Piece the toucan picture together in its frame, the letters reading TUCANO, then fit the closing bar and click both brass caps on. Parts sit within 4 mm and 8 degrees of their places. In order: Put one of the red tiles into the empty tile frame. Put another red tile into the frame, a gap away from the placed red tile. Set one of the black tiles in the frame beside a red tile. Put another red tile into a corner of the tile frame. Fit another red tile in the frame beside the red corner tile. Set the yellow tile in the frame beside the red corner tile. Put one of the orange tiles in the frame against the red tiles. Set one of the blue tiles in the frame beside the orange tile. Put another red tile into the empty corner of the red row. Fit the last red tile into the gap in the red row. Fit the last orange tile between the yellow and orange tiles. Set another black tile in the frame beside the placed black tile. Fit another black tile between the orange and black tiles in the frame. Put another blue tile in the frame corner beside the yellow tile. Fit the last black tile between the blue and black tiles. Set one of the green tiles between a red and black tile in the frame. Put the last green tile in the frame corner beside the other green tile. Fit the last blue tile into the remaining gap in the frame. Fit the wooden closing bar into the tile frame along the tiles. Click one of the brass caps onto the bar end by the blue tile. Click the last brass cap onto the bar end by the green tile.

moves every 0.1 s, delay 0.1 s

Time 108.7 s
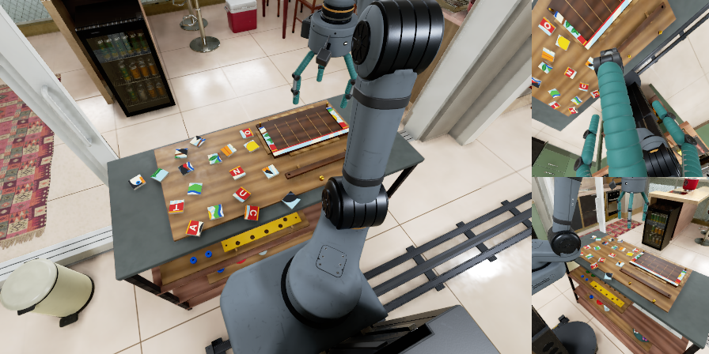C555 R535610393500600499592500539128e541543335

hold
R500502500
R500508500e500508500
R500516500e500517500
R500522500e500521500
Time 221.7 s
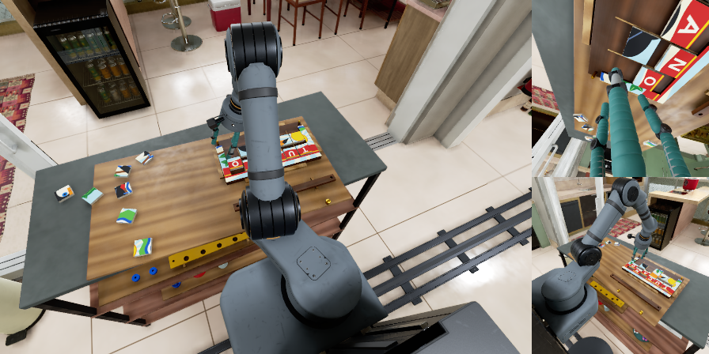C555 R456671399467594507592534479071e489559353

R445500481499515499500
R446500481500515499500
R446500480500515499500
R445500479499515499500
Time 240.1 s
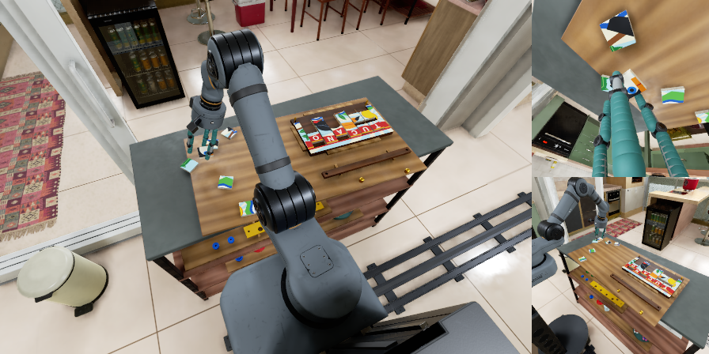C555 R440671397467594488589535530058e485566363

B500442501
B500438501
R501500500 B499435500
B499433500
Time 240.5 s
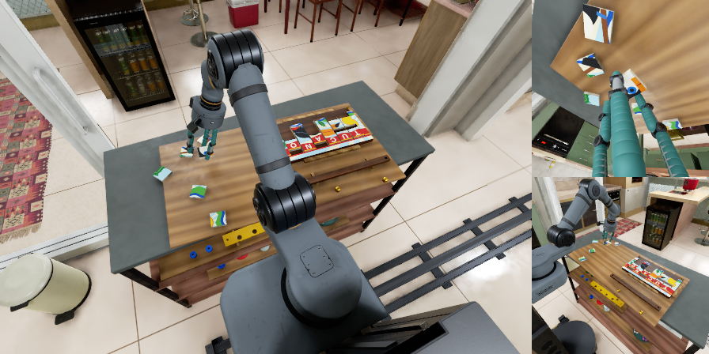C555 R440672396467594488589535530058e485566362

B500431500
B500430500
B499430501
B499430501
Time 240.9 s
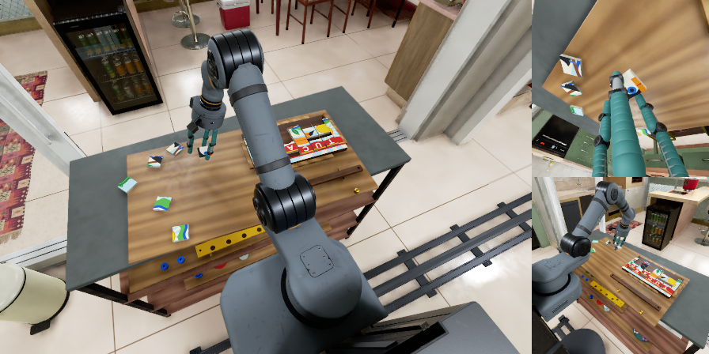C555 R440672396467593488589535530058e485566362

B500431500
B499432500
B499435500
B500438500
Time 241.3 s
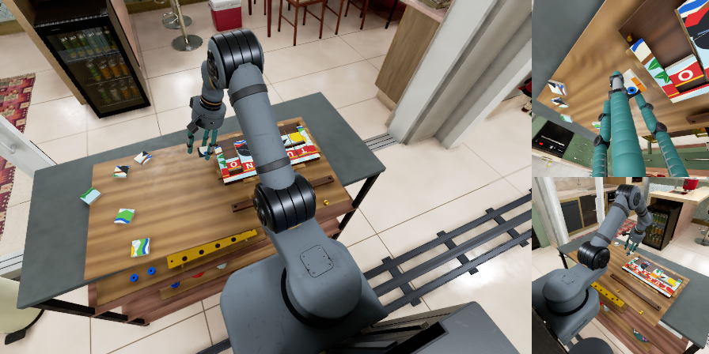C555 R440672396467593488589536530058e484566363

B500442500
B499446501
B499452501
B500457500
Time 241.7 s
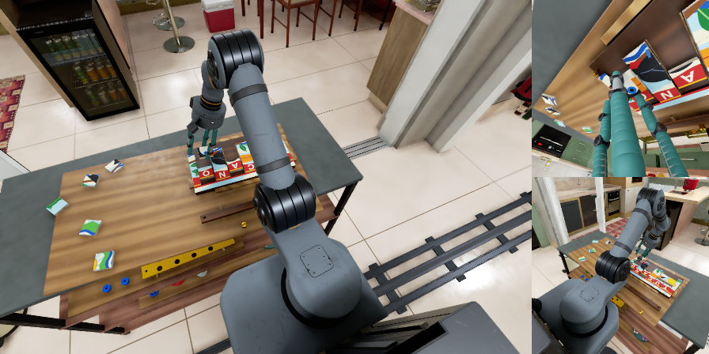C555 R440671397466593488589536530058e484566363

B500463500
B499468500
B499475500
B500482500
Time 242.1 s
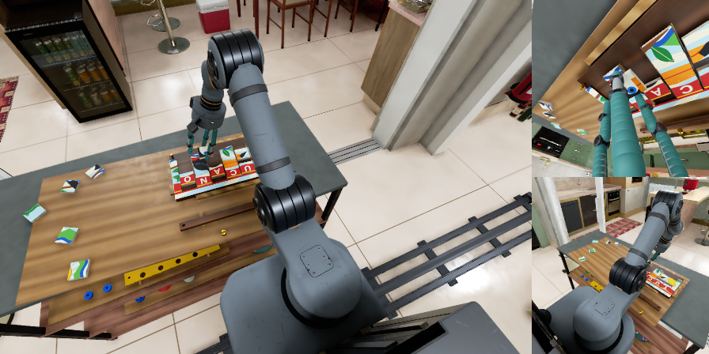C555 R440671397466593488588536530058e484566363

B500489500
hold
hold
hold
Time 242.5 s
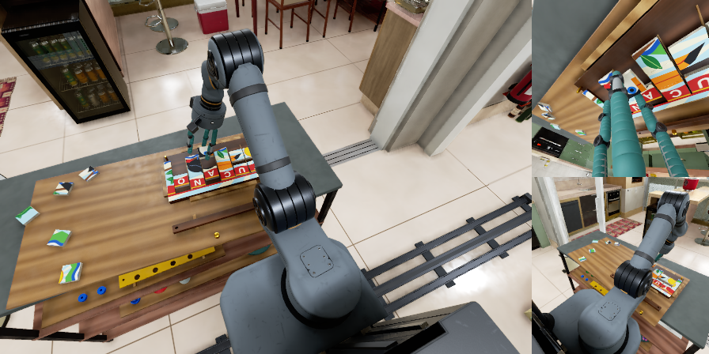C555 R440672397467593488589536530058e485566363

hold
hold
hold
hold
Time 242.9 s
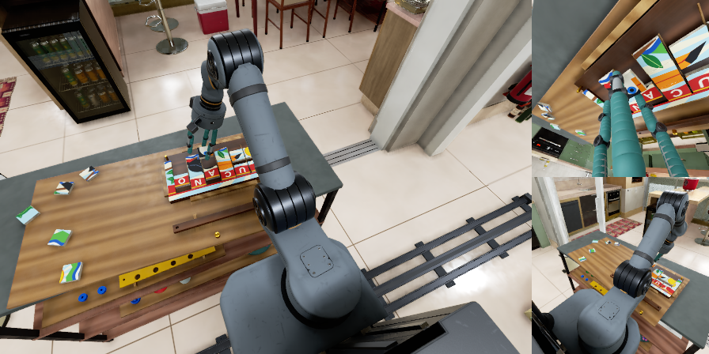C555 R440671397467594488589535530058e485566363

hold
R501504500
R501509501499501500500
R501515501
R501518501
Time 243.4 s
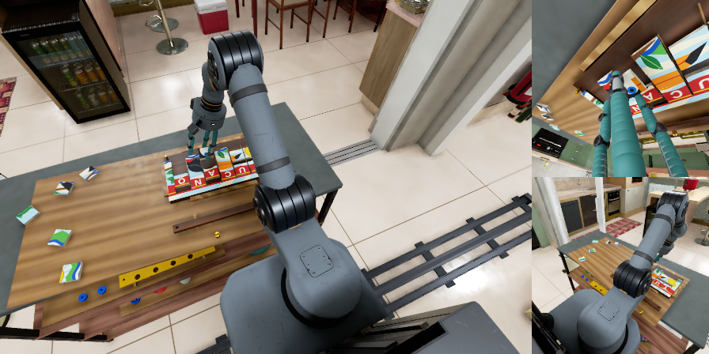C555 R440674397467593488589536529058e484568365

R500515500
R500510500
R501505500
R502502501501500499500
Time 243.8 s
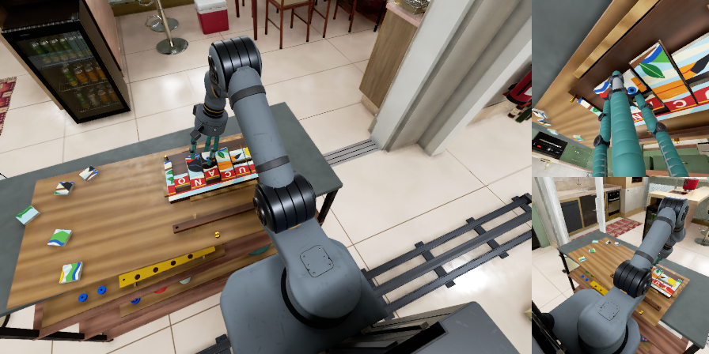C555 R440680397467593488589536529058e483571366

R501502499502500495500
R500503496503500492500
R500502492502500493500
R502500488501500496500
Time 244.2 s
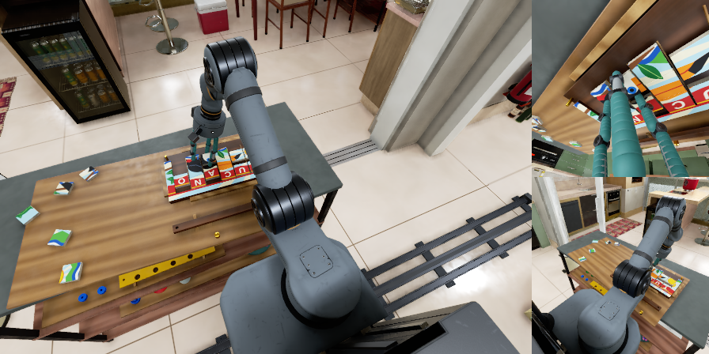C555 R441681396474596490591528530058e480570363

R504500489
R503500492500500500510
R501500496500500500508
hold
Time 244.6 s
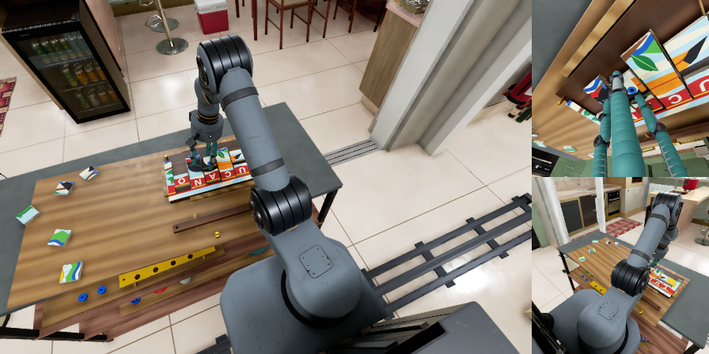C555 R442681392476597491592526530063e479568361

hold
hold
hold
R500495501
R499490501
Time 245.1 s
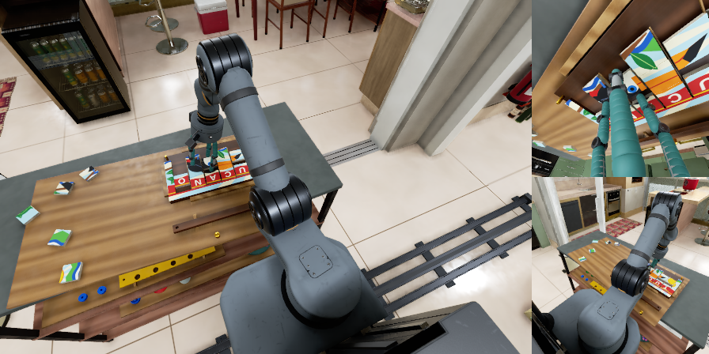C555 R442681391476597491592526530066e479567361

R496485497500502500500
R490483491500505500505
R481483481500510500500
R473486472500514500500
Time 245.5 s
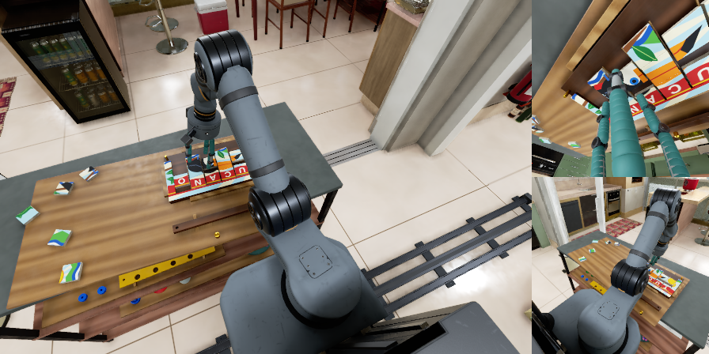C555 R439675389475597493593526525070e478562355

R466492464500518500500
R462497460500521500500
R460499458500522500500
R460500458499522500500
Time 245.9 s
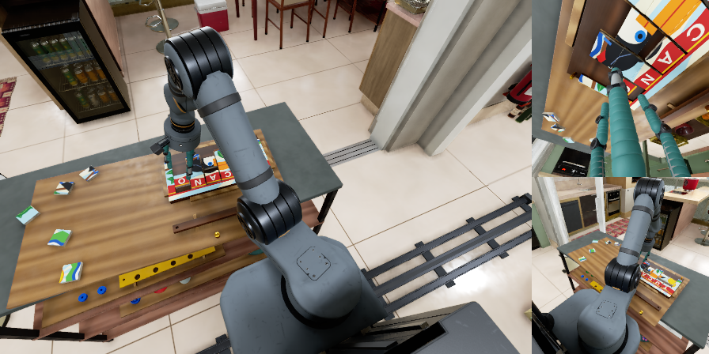C555 R423671373474597501597526497071e467557339

R460500457499522500500
R460500458500522499500
R460500457500523499500
R460500457500523500500
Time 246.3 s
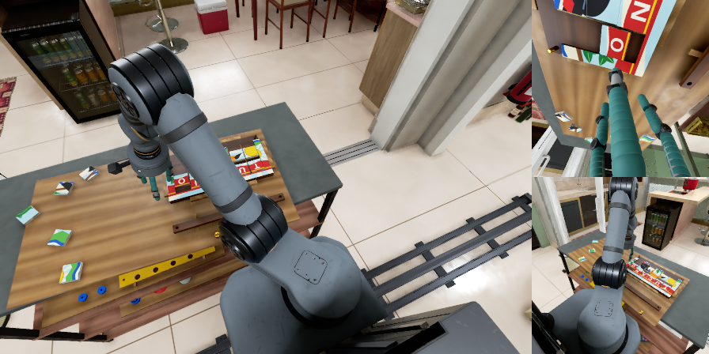C555 R406671354477597508590525465071e453556321

R461500457500523500500
R461500457500523500500
R461499457501523500500
R461499457501523500500
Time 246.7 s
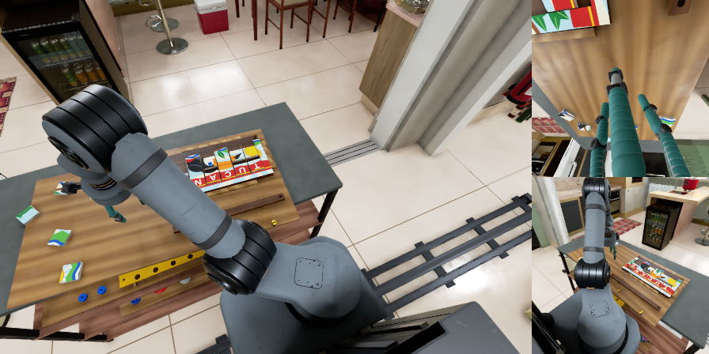C555 R388672335482597515573524436071e440561302

R461500457500523501500
R462502457500523501500
R462505457500522500500
R463507458500521500500
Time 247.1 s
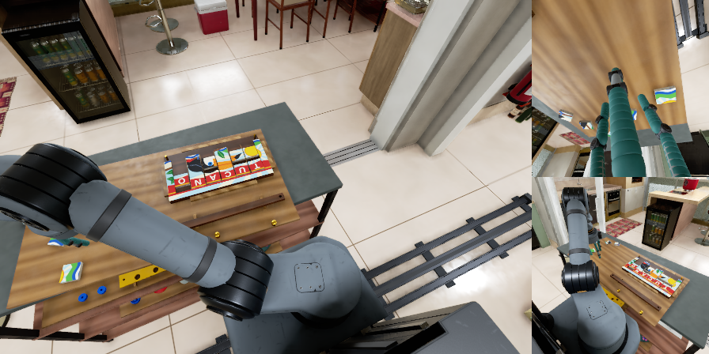C555 R372672316489597521547524415071e428572287

R467509463500519501500
R472510470500516501500
R481508480500510501500
R489505489500506501500
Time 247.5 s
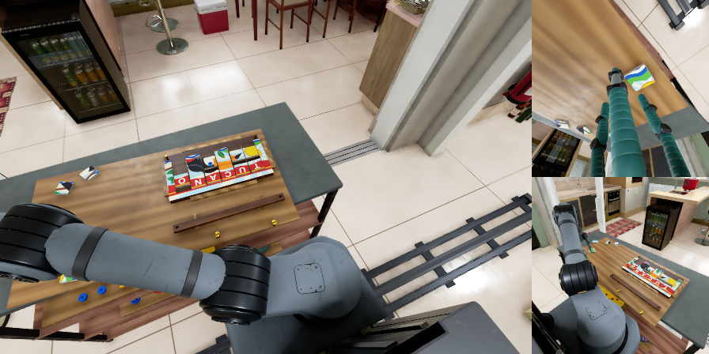C555 R359676301496597524523524406071e418589278

R494502495
hold
hold
hold
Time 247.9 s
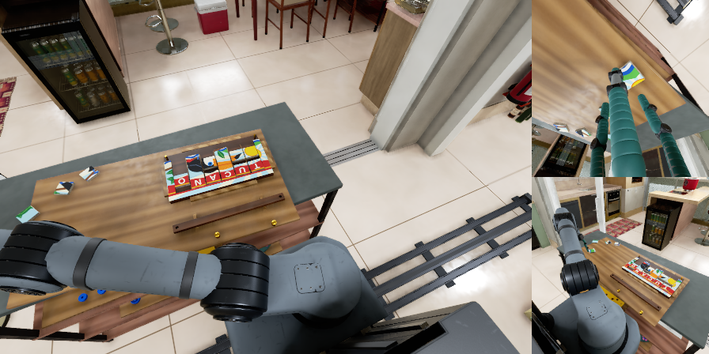C555 R357677299496597524520524405071e417592278

hold
hold
hold
R499499500
hold
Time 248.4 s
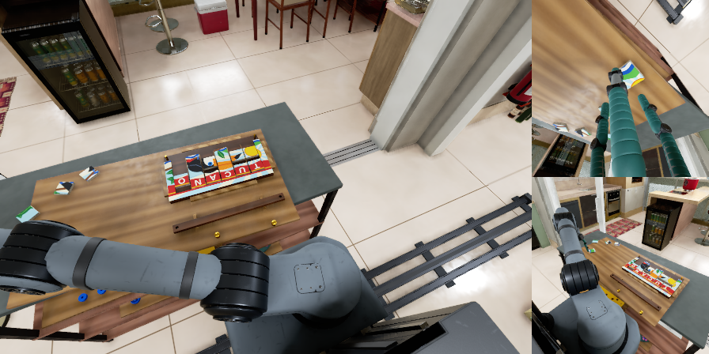C555 R356677299496597524520524405071e417592278

hold
hold
R502506500501500501500
R503512499
R502517498501500501500
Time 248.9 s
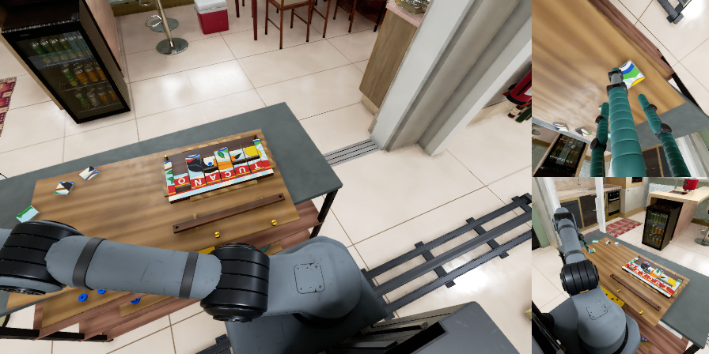C555 R357679298495597525520525405071e417591277

R501519500501500500485
R501514500
R500506500
hold
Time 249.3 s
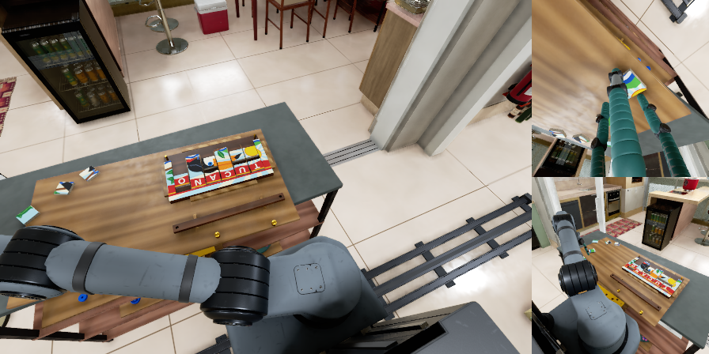C555 R358685298495597526520526405062e417594276

hold
hold
hold
hold
R500496500500500500492
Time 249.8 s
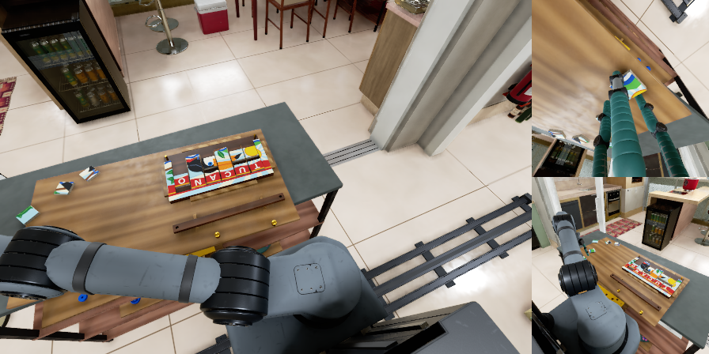C555 R357685298495597526519526405059e417594276

R501491501500499500500
R506484506500497500500
R512478512500495500500
R521476522500492500500
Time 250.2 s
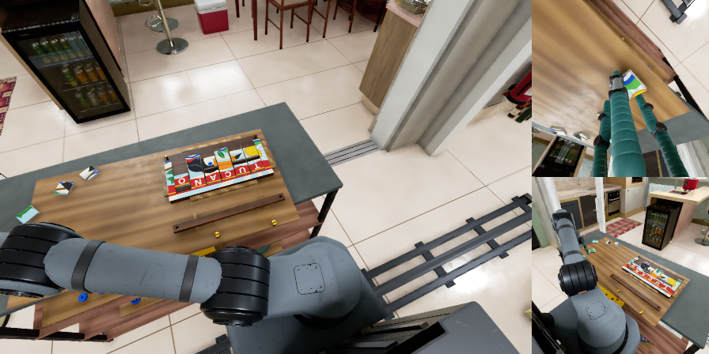C555 R359680300494596526523526406058e420585278

R529478532501489499500
R535484539500486497500
R539491542500484496500
R540497543499484497500
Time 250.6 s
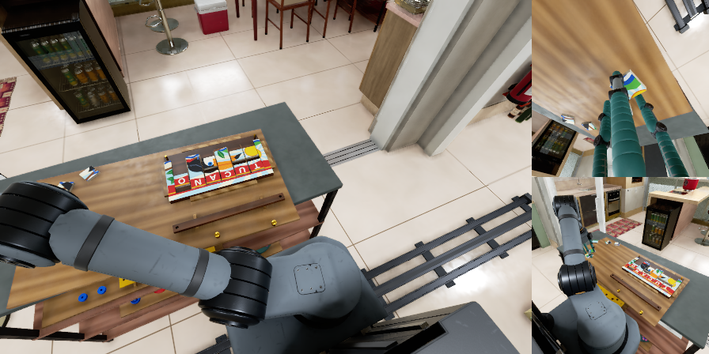C555 R372672315490596524540526412058e430569288

R540500543499484497500
R541501543499483497500
R540501543499483498500
R540500543498484499500
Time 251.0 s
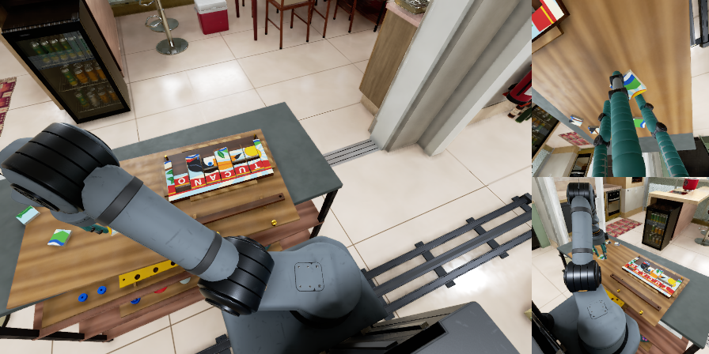C555 R390672334487597520563524426058e442560302

R541500543497484499500
R541501543497483500500
R541501543498483501500
R541500543498483501500
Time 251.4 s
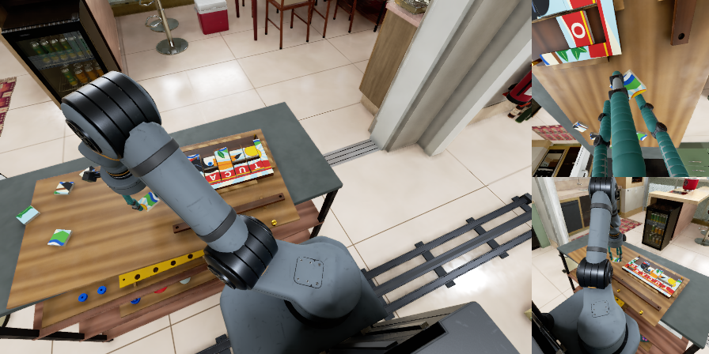C555 R407672353483598513579522443058e454556321

R541499542497483501500
R541500543497482502500
R541500543498482503500
R542500543499483504500
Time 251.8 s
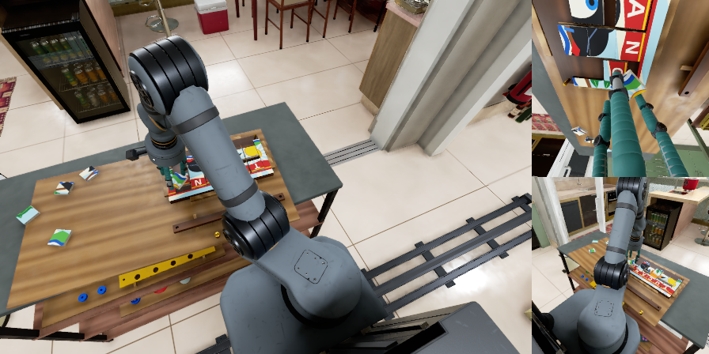C555 R426672372478597504591522464058e469556340

R542499542500483504500
R542499542500483504500
R542500543500483504500
R542501543500483504500
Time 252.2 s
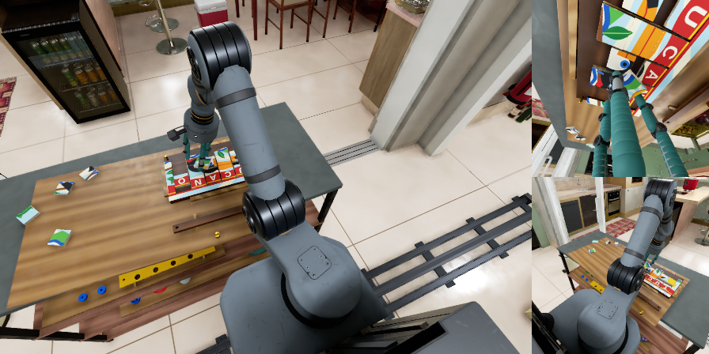C555 R444671391471596497595528488058e486560357

R542501542501483504500
R542501542502483504500
R540502540502484503500
R536504535503486503500
